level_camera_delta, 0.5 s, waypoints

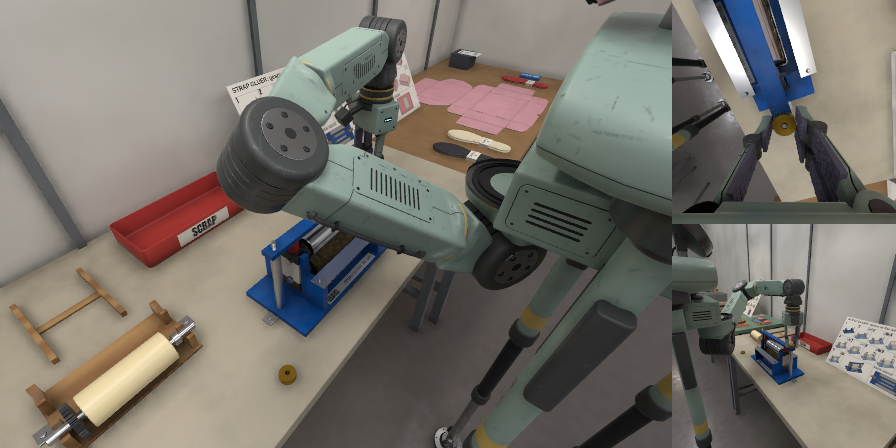R 80 393 655, 0 100 0, -55 0 83, 28. Base. Camera 1385, 2 65 76, 100 -3 0

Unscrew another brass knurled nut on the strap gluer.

R501500499500567500515 B500500500
